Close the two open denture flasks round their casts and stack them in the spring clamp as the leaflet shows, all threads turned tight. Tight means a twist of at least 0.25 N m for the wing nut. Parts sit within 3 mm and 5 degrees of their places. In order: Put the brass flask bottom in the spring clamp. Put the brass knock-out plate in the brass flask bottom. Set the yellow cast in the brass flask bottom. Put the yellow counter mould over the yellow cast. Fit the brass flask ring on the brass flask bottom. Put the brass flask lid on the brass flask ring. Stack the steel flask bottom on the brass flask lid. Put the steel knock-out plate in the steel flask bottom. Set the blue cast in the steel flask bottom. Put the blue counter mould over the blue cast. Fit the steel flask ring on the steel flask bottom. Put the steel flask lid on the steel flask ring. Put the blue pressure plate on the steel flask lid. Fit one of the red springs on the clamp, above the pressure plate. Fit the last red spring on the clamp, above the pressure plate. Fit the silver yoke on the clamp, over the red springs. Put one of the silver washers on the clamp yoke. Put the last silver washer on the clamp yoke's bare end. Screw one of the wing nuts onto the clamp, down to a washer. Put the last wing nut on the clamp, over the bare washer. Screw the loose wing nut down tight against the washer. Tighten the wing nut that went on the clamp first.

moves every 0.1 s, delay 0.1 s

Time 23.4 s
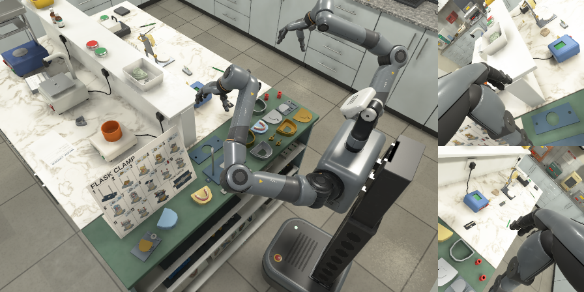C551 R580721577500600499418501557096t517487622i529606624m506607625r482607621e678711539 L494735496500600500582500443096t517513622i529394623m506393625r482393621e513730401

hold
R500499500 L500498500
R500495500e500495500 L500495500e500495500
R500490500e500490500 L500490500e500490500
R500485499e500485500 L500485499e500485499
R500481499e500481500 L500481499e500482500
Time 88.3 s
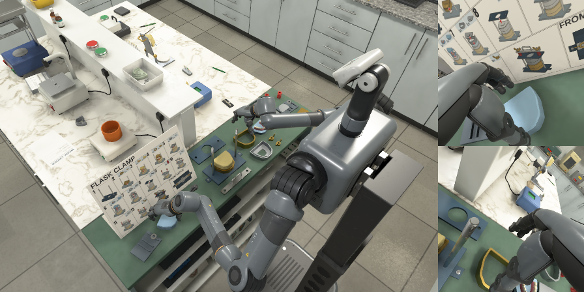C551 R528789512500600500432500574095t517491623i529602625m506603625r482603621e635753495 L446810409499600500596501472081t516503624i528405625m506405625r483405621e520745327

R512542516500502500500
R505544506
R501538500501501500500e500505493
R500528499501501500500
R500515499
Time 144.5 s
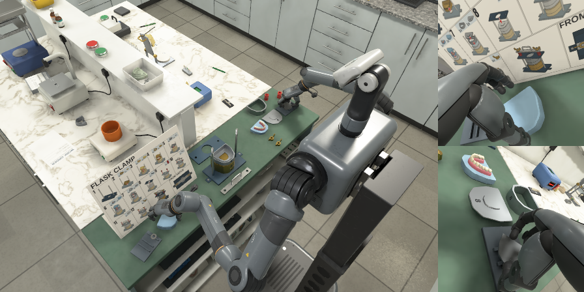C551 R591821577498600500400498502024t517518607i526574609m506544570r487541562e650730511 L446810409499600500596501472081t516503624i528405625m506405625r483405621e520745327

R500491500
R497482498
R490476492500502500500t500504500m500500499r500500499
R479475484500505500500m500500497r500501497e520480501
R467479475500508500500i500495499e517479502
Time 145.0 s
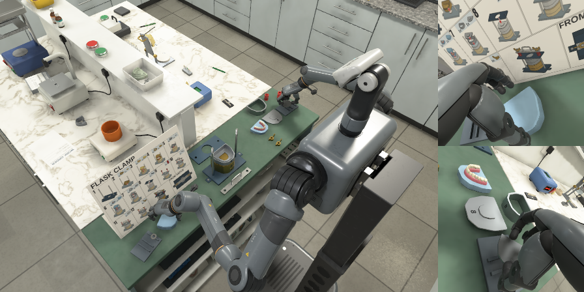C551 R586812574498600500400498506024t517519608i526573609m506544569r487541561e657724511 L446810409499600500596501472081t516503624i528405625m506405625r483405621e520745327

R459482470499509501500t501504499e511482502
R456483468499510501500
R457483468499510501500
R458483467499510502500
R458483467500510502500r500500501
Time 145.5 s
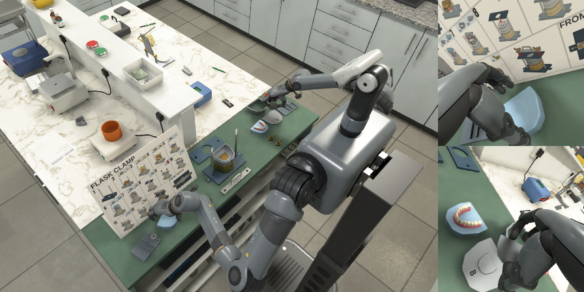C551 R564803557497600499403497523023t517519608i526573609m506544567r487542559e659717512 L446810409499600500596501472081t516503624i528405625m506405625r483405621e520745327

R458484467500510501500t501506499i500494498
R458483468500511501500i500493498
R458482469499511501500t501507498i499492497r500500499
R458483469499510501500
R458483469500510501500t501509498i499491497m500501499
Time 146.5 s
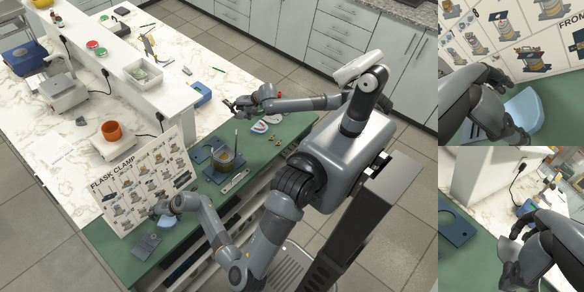C551 R519785522494600499421496561024t516519608i526573610m506545565r487542557e632743506 L446810409499600500596501472081t516503624i528405625m506405625r483405621e520746327

R460494462500507501500
R462497461500507501500
R464499458500508501500e457508482
R472505455501508501500e464508480
R483511451500507500500e475511478
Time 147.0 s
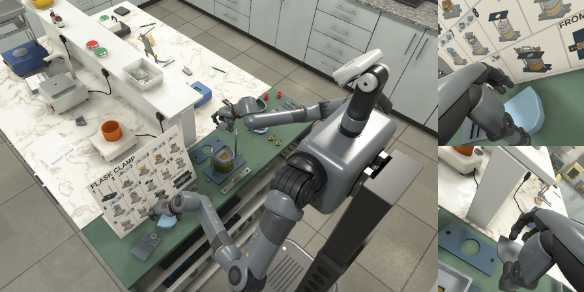C551 R499784500493600500430495571024t516519608i526573610m506545565r487542557e610749497 L446810409499600500596501472081t516503624i528405625m506405625r483405621e520745327

R498517452500504500500e490514479
R512520456e505514482
R519521463e513513486
R518517471e512510489
R512511482t503510497i499489495m500500499r500501499e508506493
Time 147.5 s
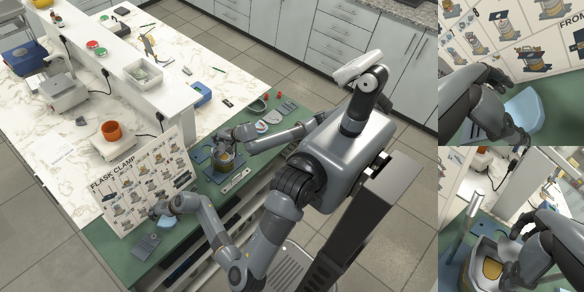C551 R504794478492600501433494574024t516519608i526573610m506545565r487542557e611756488 L446810409499600500596501472081t516503624i528405625m506405625r483405621e520745327

hold
R500502499
hold
hold
R500502500500502498500
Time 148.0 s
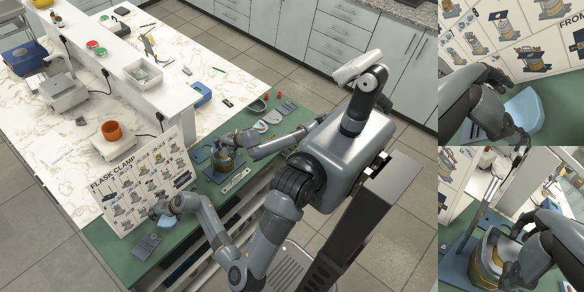C551 R505795476492600500433495574024t517519608i526573610m506545564r486543556e612757487 L446810409499600500596501472081t516503624i528405625m506405625r483405621e520745327

R499505501500503496500
R497506501500504495500
R497506501500504495500
R498504501
Rt501507499i499492497
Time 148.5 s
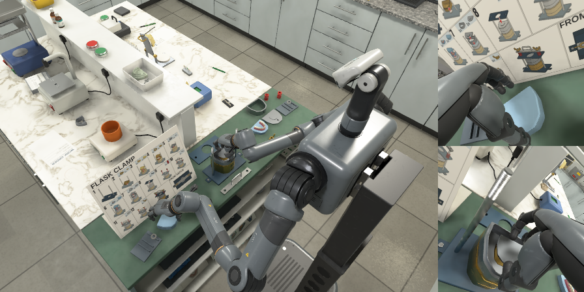C551 R504798477500600501437499578024t517519608i526573610m506545564r486543556e607757485 L446810409499600500596501472081t516503624i528405625m506405625r483405621e520745327

R501500500t501503500i500497499
Rt500499500i500501500
Rt500498500i500502500
Rt500497500i500503500
Rt500496501i500505500m500499503r500499503
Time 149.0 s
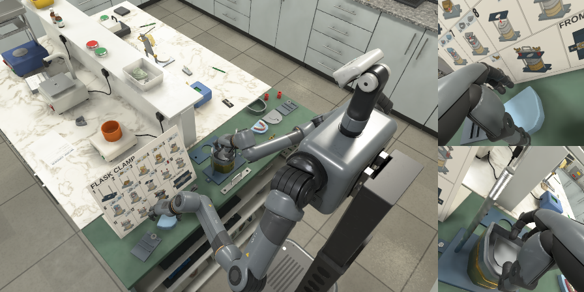C551 R504798477500600501437499578026t517517608i526575610m506545564r486543556e607757485 L446810409499600500596501472081t516503624i528405625m506405625r483405621e520745327

Rt500497500i500504499m500500506r500498506
Rm500500506r500498507
Rm500500506r500499505
Rm500499504r500499503
hold
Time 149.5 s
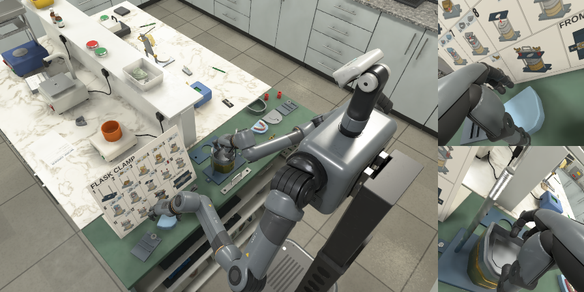C551 R504798477500600501437499578030t517515608i527579609m506544572r487541564e607757485 L446810409499600500596501472081t516503624i528405625m506405625r483405621e520745327

Rr500500501
hold
Rt501500500
R500498500
R500490500
R500482500m500500501r500500501
R500479500
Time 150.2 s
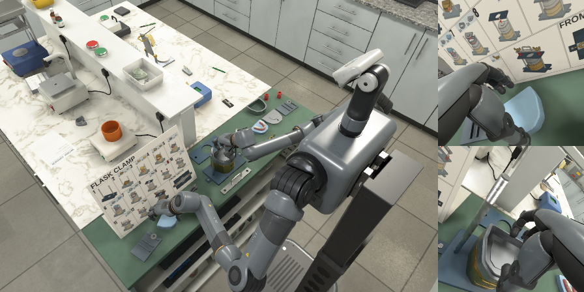C551 R504794477500600501437499577030t518515608i527579609m506544573r487541565e607756485 L446810409499600500596501472081t516503624i528405625m506405625r483405621e520745327

R500481500m500500502r500500502
R500488500
hold
hold
hold
Rt503502501i500502502m500500501
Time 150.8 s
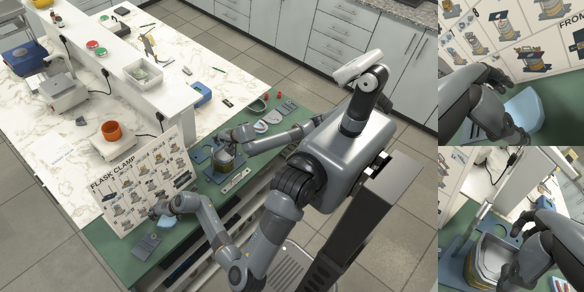C551 R504789477500600501437499578030t518515608i527579609m506544575r487541567e606756486 L446810409499600500596501472081t516503624i528405625m506405625r483405621e520745327

Rt525516504i502518506m500499515r500499507
Rt545538498i504539504m500529544r500507531
Rt548558482i505552492m500581543r497547552
Rt525568467i504542486m500602515r492597528
Rt499555467i503525484m500579488r492591504
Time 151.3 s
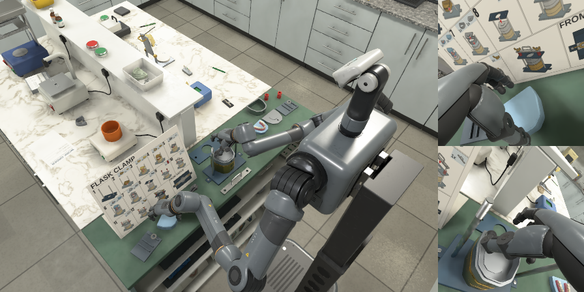C551 R504789477500600501437499578037t574568596i532631607m506612625r484582620e606756486 L446810409499600500596501472081t516503624i528405625m506405625r483405621e520745327

Ri501511490
Rt490511494i500503497m500508494
Rt494498505i499494506m500478513r501494505
Rt492489513i498483515m500421512r505452517
Rt483483516i498479517m500397474r508409494
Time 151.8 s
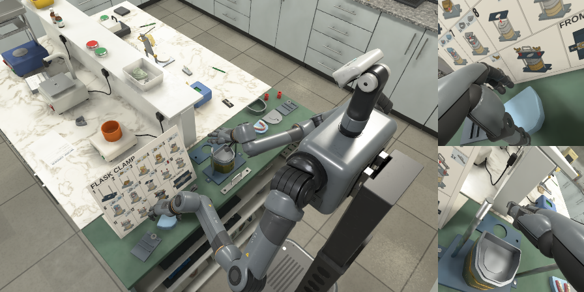C551 R504789477500600501437499578015t559596582i532634605m506619623r480624613e606756486 L446810409499600500596501472081t516503624i528405625m506405625r483405621e520745327

Rt477485513i497477515m500420447r507412455
Rt482489507m500467449r503449440
Rt489495501i499490505r500487458
Rt496495501m500499493
Rm500501494r500500496
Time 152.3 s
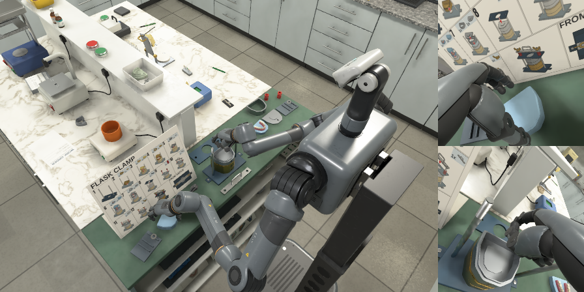C551 R504789477500600501437499578000t536579593i530611621m506539569r487537561e606756486 L446810409499600500596501472081t516503624i528405625m506405625r483405621e520745327

R505502497499498498500t499498501
R514505492496493496500e511501505
R519509490495491495500e517502507
R519512490495491496500e516502505
R513514493496494497500
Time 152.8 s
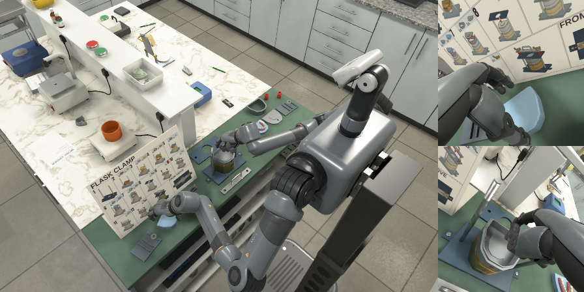C551 R511792473506600495429508570000t535577595i530610621m506540565r487538559e612757488 L446810409499600500596501472081t516503624i528405625m506405625r483405621e520745327

R505515498498497498500
R499514500
R498510501
R500507500
R501504499
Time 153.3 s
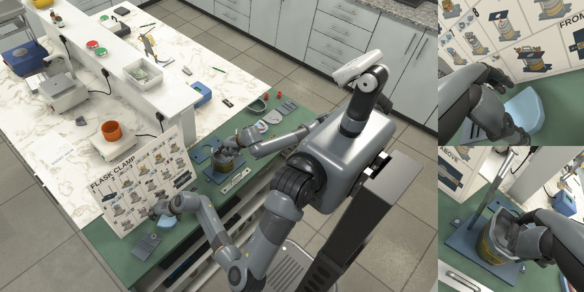C551 R512799473508599494427510568000t535577595i530610621m506540565r487538559e613757487 L446810409499600500596501472081t516503624i528405625m506405625r483405621e520745327

R502499498
R503492497
R499484499501500501500
R493476503502500503500
R488476506504500504500
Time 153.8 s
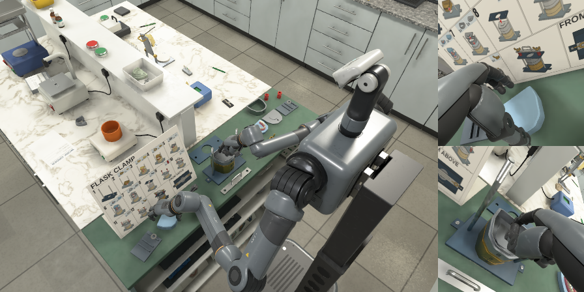C551 R512793472506600495427507568000t535577595i530610621m506540565r487538559e613757487 L446810409499600500596501472081t516503624i528405625m506405625r483405621e520745327

R484484508505500505500
R486492507504500504500
R493497503502500502500
hold
hold
